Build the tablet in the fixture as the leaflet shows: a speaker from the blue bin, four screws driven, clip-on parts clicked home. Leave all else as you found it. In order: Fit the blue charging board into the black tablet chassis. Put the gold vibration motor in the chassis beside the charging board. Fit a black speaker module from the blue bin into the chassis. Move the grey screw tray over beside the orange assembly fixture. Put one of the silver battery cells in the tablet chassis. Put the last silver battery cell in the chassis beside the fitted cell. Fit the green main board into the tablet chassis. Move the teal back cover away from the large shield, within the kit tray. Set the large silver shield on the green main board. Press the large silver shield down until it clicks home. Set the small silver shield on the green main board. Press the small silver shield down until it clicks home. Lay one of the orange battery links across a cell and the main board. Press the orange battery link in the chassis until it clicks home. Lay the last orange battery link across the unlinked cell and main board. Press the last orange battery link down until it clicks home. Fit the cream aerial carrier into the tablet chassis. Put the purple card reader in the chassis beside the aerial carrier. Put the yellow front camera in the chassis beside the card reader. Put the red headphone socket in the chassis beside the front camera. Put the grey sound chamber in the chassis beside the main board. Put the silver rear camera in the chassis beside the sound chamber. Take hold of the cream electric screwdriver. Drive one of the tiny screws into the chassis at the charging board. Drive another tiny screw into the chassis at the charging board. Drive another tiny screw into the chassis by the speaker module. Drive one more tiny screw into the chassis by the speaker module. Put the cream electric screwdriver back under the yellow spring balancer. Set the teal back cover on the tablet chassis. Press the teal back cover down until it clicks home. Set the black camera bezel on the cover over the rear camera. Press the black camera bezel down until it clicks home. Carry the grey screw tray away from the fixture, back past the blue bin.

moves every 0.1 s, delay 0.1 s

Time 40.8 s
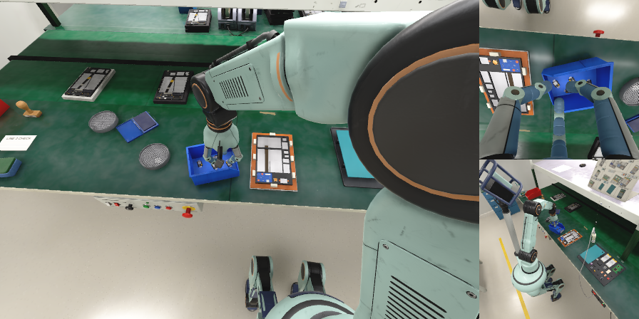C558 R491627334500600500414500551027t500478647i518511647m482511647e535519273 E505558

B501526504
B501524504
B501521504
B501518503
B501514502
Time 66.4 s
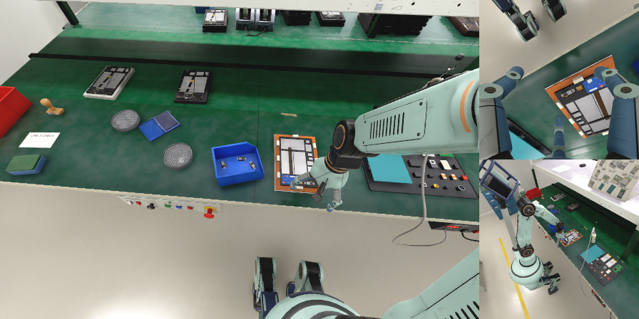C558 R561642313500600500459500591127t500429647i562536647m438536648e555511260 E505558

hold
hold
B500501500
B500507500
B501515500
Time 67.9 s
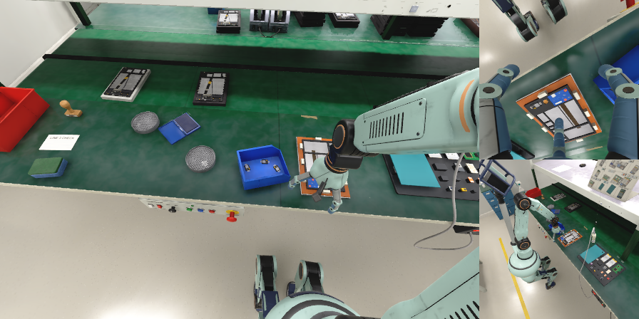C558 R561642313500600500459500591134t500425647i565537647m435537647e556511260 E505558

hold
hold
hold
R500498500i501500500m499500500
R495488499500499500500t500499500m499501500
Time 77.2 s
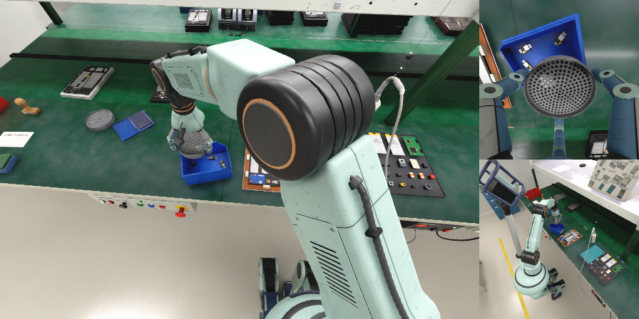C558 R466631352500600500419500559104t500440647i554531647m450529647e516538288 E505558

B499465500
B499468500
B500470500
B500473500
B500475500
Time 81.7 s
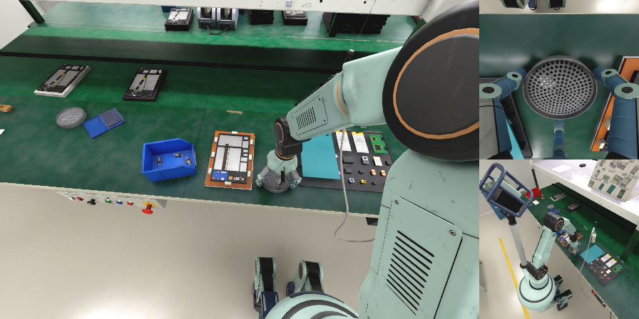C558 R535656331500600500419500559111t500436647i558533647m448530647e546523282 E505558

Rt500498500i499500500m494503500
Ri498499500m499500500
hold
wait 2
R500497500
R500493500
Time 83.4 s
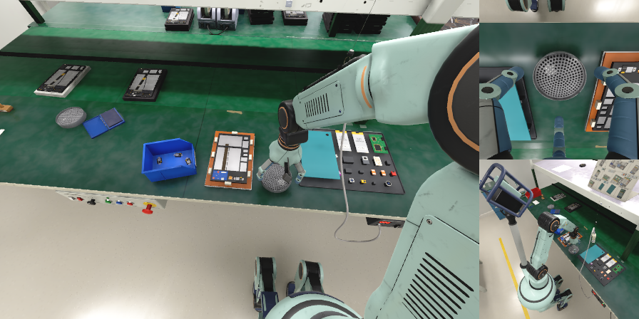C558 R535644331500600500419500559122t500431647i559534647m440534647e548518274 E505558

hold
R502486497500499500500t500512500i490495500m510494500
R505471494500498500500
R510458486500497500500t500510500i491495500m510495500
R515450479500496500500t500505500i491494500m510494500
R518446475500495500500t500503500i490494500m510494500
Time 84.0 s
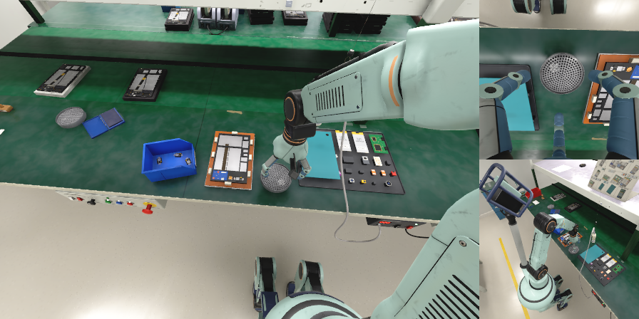C558 R537633328500600500418500557100t500443647i550529647m450529647e550513264 E505558

R520446474499494500500t500504500i490494500m510494500
R523448473499494499500t500507500i496498500m504498500
R527451474499494499500t500508500i496498500m504498500
R537459475499494499500t500510500i496498500m504498500
R546469477499495500500t500506499i488493498m512493498
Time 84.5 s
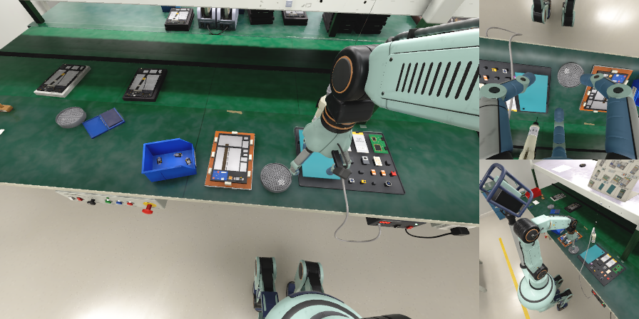C558 R548605315500600501412499548078t500451647i540523647m461523647e554505236 E505558

R554482480499495499500t500504500i498499500m502499500
R560493483499494499500t500510498i489493497m511494497
R562500486499494499500t500501500i504502500m496502500
R561504492499495499500m496502501
R555513507499495498500t500496501
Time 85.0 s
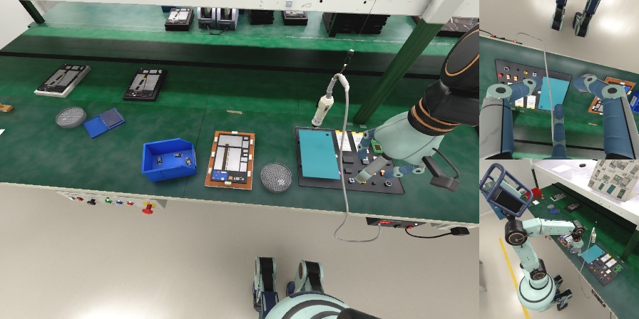C558 R577596304499600501408498538055t500462645i530517645m470517645e547505227 E505558

R546522524499494498500i503502501
R531529540499494499500
R516532549500495499500
R507533553501495498500
R504533553501495499500
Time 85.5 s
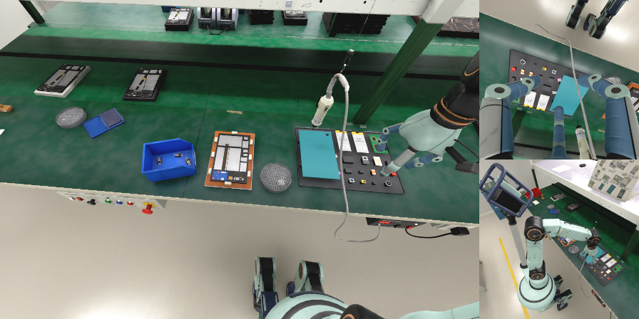C558 R597607318499600499404499529067t500458646i536521647m465520647e557508251 E505558

R504534554501494500500
R504535555501494500500
R504534554501495499500
R504534554501495499500
R504535553501494500500
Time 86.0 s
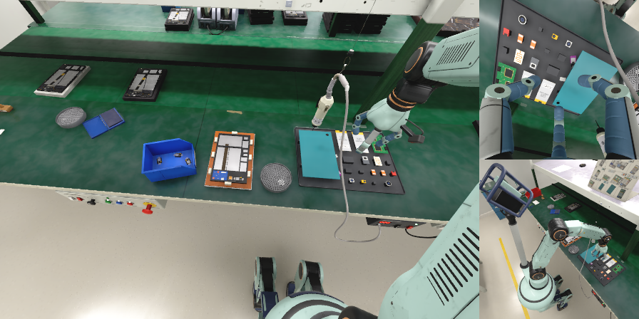C558 R600624346500600499402500519067t500458646i536521647m464520647e568522277 E505558

R503536549501494500500
R502536535502496500500
R501534520502498500500
R501525509
R500516503
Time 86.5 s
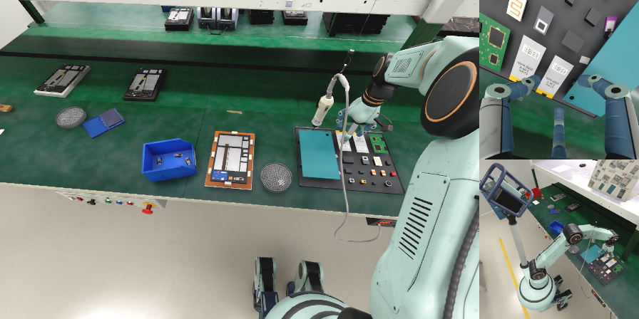C558 R602643368500600499401500510067t500458646i536521647m464520647e574540296 E505558

R500508501
hold
hold
hold
hold
R501505502t500501500i498499500m502499500
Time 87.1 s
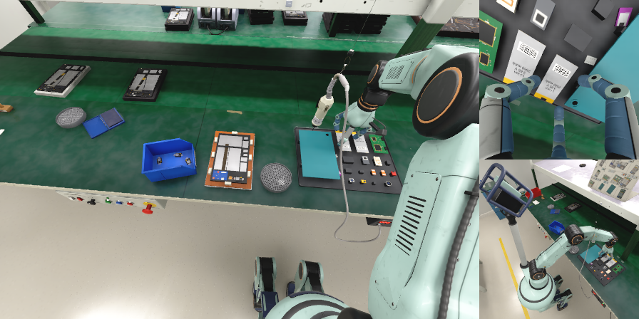C558 R603647368500600500401500510067t500458646i536521647m464520647e574543298 E505558

R501509503t500505499i493496498m507496498
R501510502t500501500i498499500m502499500
R500508501t500504500i495497499m505497499
R500507500t500502501i499500501m500500501
R500506500t500503500i496498500m504498500
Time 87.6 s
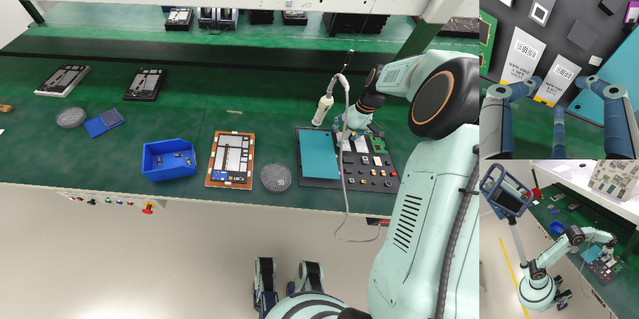C558 R603651369500600500401500510059t500461646i532519646m468518646e575545299 E505558

R500504500t500501500i501500500m499501500
R500503500i501500500
Rt500499500m498501500
hold
hold
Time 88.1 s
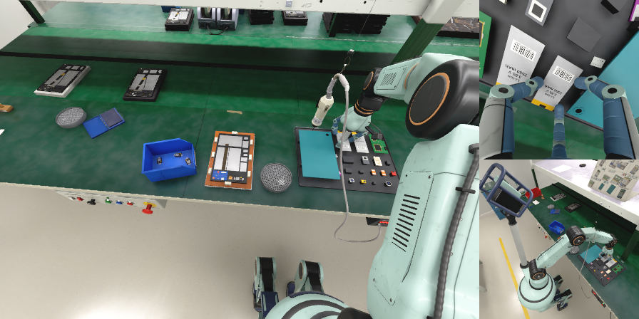C558 R603653369500600500401500510057t500463646i531518646m469518646e575546300 E505558

Rt500504499i496498499m504497499
Rt500507499i493496499m507496499
Rt500506499
Rt500505499i494496499m505497499
Rt500505499i495496499m505496499
hold
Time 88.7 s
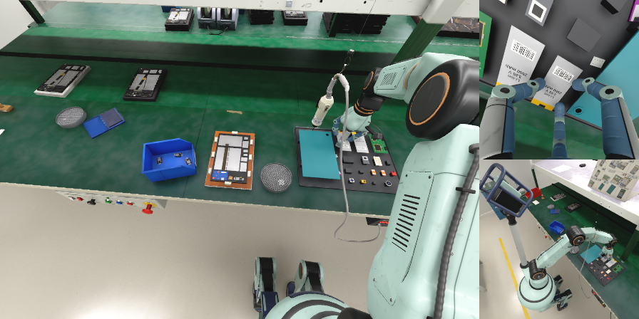C558 R603652369500600500401500510046t500468645i526517646m474516646e575546300 E505558

Rt500504500i496496499m504497499
hold
R500501500
R500501500
hold
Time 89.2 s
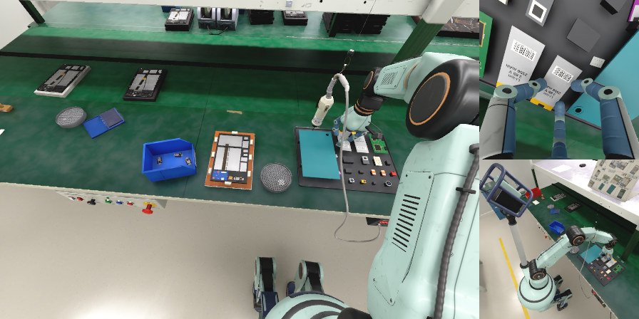C558 R603652369500600500401500510042t500469646i524516645m477515646e575546300 E505558

R500500500
hold
R501500500
R501498500
R500497500
R500495500
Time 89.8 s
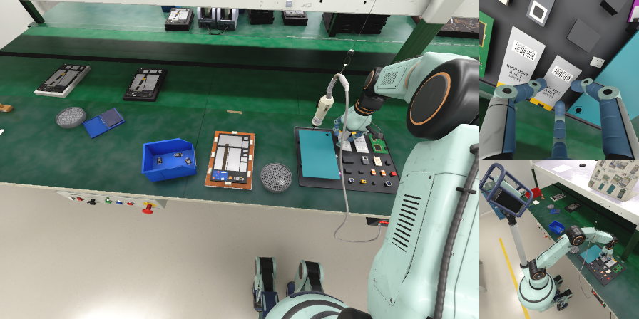C558 R603652369500600500401500510042t500469646i524516645m478514645e575545300 E505558

R500494500
R500492500
R500490500
R500490500
R500493500
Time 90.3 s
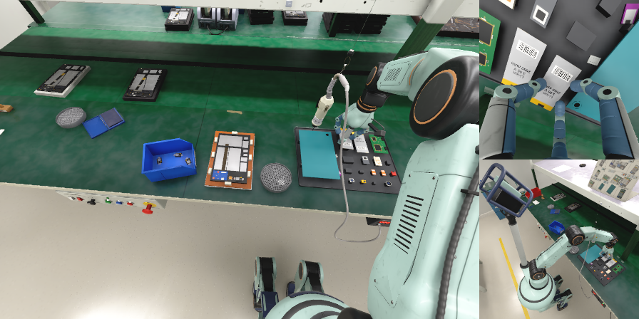C558 R603648369500600500401500510041t500469646i523515645m478514645e575544298 E505558

hold
hold
hold
hold
R499488495
R499475487
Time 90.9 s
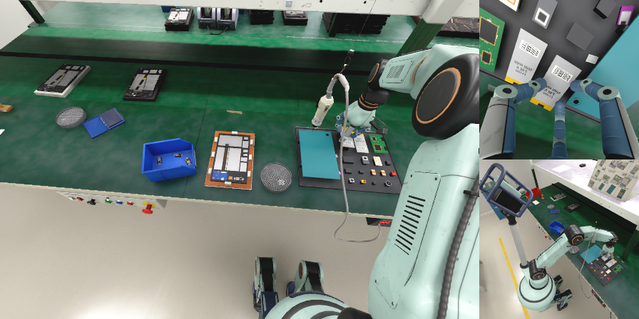C558 R603646369500600500401500510041t500469646i523515645m478514645e574543298 E505558

R498467473
R497465460
R497463453
R497463450
R496465451
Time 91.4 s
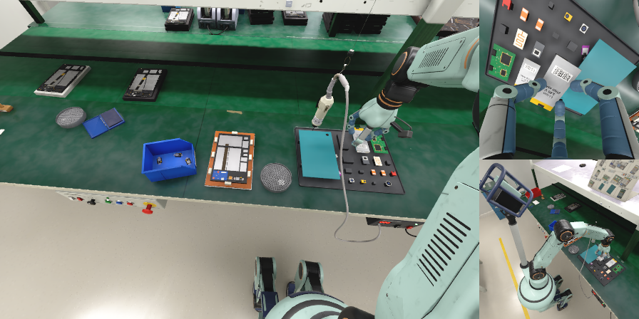C558 R601628350500600501401500511041t500469646i523515645m478514645e570526282 E505558

R496465451
R497464451
R496464450
R494464451
R489464452
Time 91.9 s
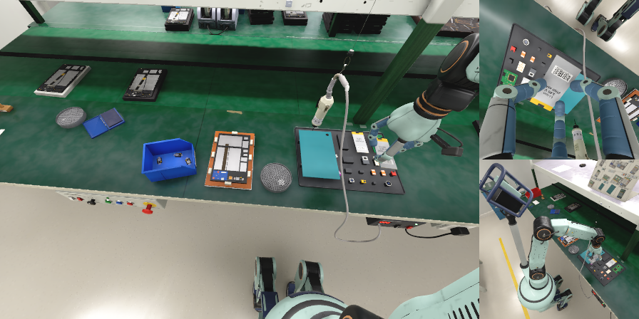C558 R598608323500600501401500510041t500469646i523515645m478514645e560510257 E505558

R474469463498499500500
R459476476
R447485493
R442494506
R439499513
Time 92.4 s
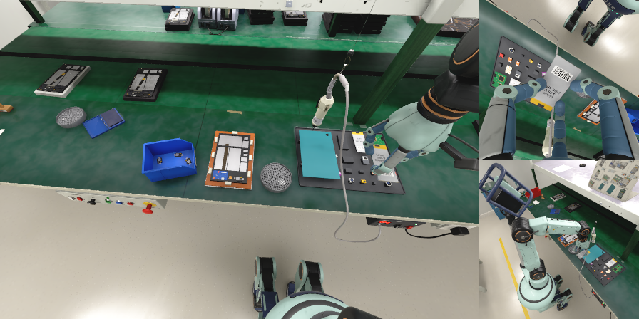C558 R578596311501600500400501510041t500469646i523515645m478514645e550505235 E505558

R441502515
R440507517
R442513519
R445519520
R448524521
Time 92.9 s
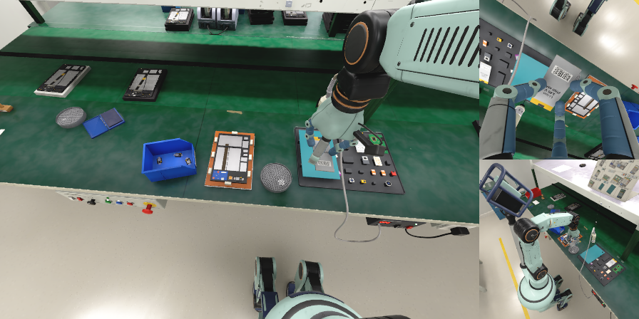C558 R547600320501600499400501510041t500469646i523515645m478514645e554505238 E505558

R448529521
R450532522
R451532522501499502500
R450533523
R450533522
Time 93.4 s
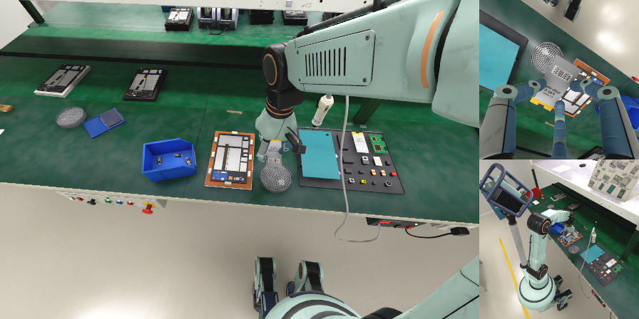C558 R521615332501600500400501509041t500469646i523515645m478514645e548511259 E505558

R451533522
R451533522
R451533522
R451534522
R455533520
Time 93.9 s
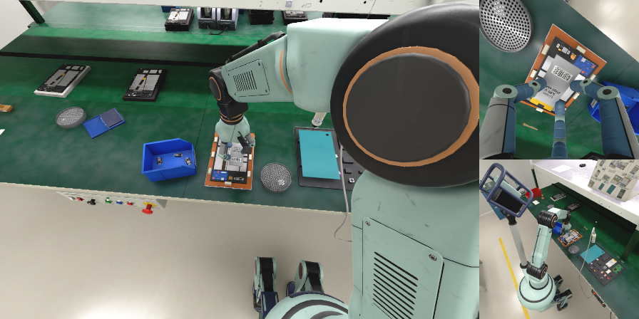C558 R495633344500600499400500509041t500469646i523515645m478514645e534523279 E505558

R467532514
R481530508
R491523504
R497514502
R499507501
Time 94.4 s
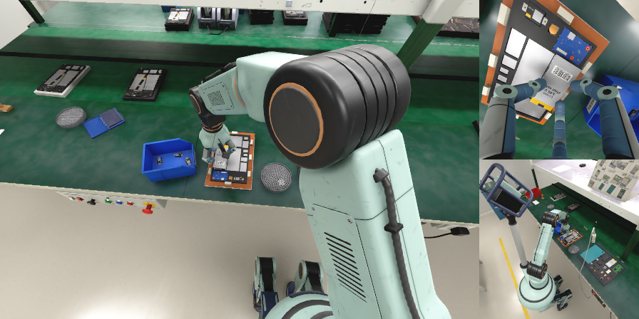C558 R483648350500600500400500509041t500469646i523515645m478514645e523536290 E505558

hold
R500500500
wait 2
R501502502
R501503503
R501504503
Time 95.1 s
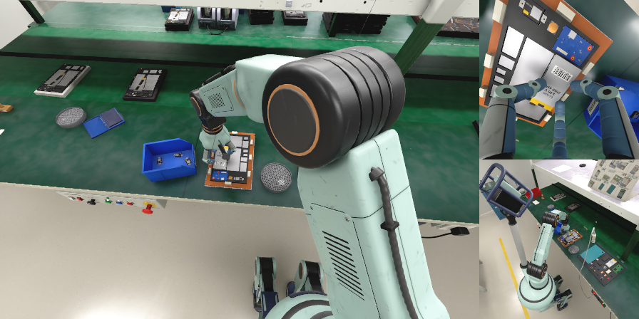C558 R483649350500600500400500509041t500469646i523515645m478514645e523537291 E505558

R500503501
R500503500
R500503500
R500502500
R500502500
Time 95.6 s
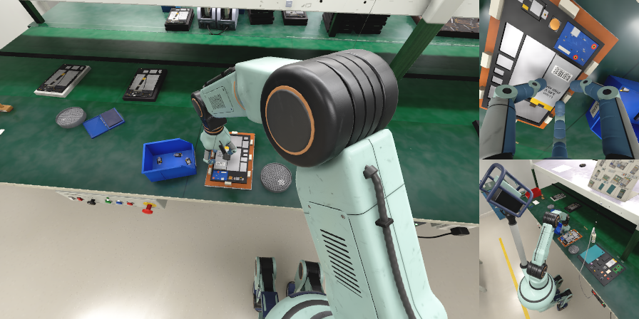C558 R484651351500600500400500509041t500469646i523515645m478514645e522538291 E505558

hold
hold
Rt500502499i501499500m498500500
Rt500498500i506502501m493503501
Rt500495500i509504501m490504502
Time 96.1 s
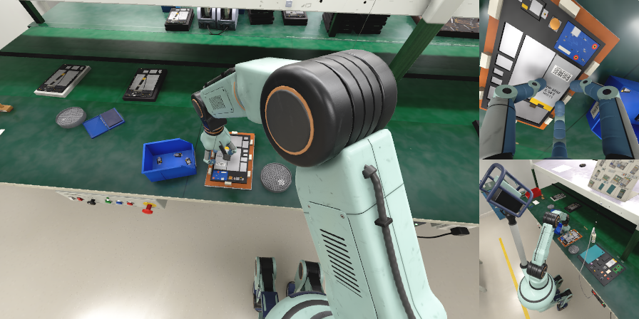C558 R484651351500600500400500509041t500468646i523515645m478514645e522538292 E505558

Rt500494500i509504501m489505502
Rt500496500m489506502
Ri502501500m489507502
Rm497503501
Rm501500500
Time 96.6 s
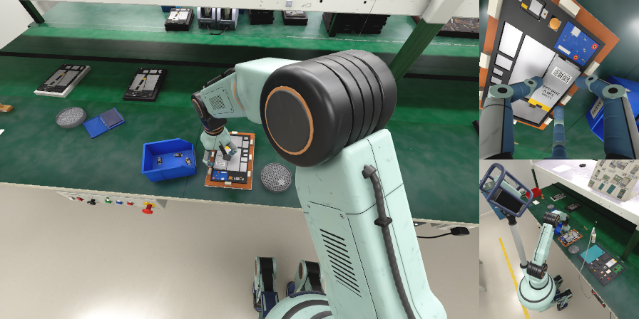C558 R484651351500600500400500509060t500463646i532518646m465520647e522538292 E505558

hold
Rm502499500
Ri500500501
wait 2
R500499500
R500498500i501501500
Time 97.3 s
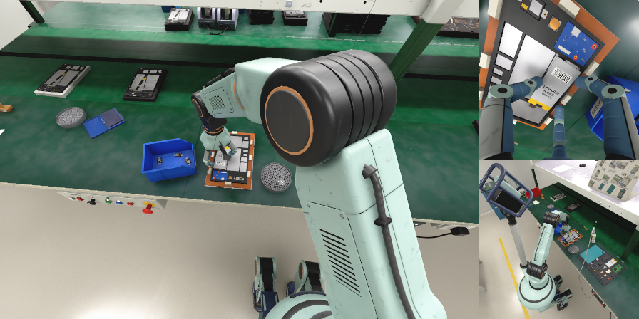C558 R483651351500600500400500509059t500463646i532518647m467519647e522538292 E505558

R500495500
R500492500
R500490500
R500490500
R500494500i500499500
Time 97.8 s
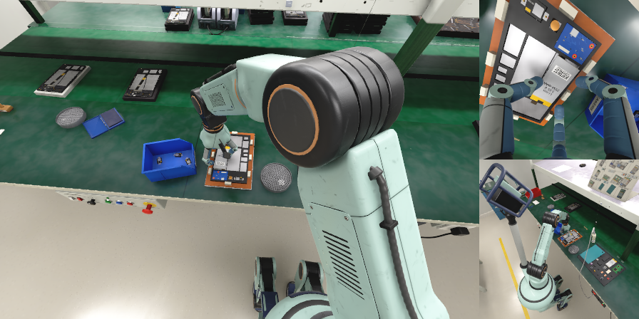C558 R484648351500600500400500509059t500463646i533519647m468519647e523537290 E505558

hold
R500500500
hold
hold
R503501505498514499500
R506502510496527499500
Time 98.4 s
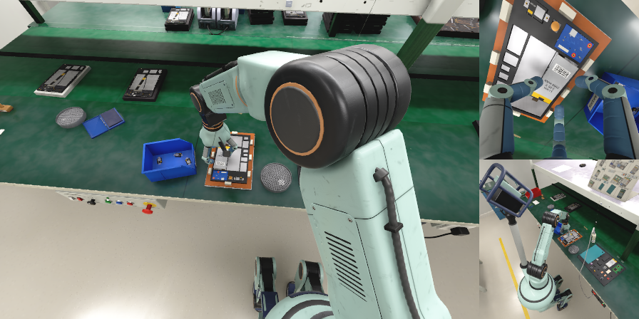C558 R484646351500600500401500511059t500463646i533518647m468519647e523536290 E505558

R507503513495532499500
R507504512495531499500
R505506508497522500500
R503507505499512500500
R502506502
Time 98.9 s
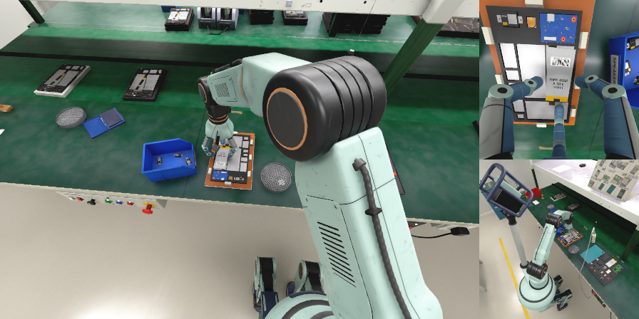C558 R487649356499600493418504557059t500463646i533518647m468519647e523542295 E505558

R500504501500501500500
R500502500
hold
R500500499
R499500497
R499500497
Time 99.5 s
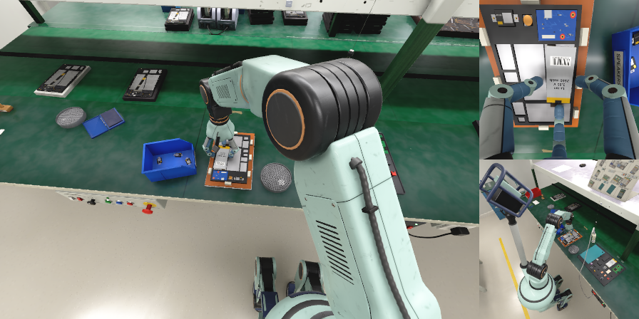C558 R487650357499600492419504559059t500463646i533518647m468519647e523543296 E505558

R500500498
R500500498
R500500497
hold
R500500498
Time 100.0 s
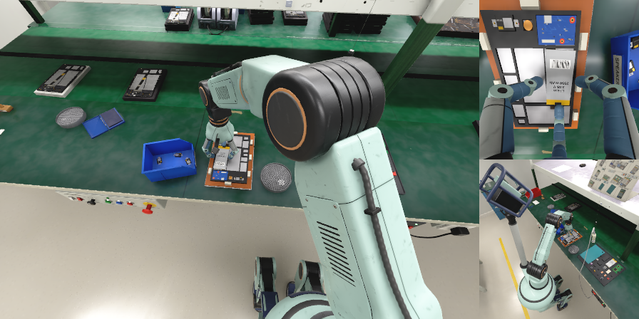C558 R487650355499600493419504559059t500463646i533518647m468519647e523542295 E505558

hold
hold
R500498500
R500496500
R500493495503500500500
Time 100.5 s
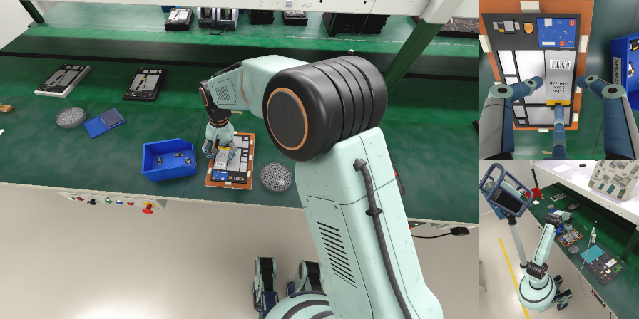C558 R487650355499600493419504559059t500463646i533518647m468519647e523542295 E505558

R500492490506500500500
R499493490505500500500
R499495493503500499500
R499497497
R500499499
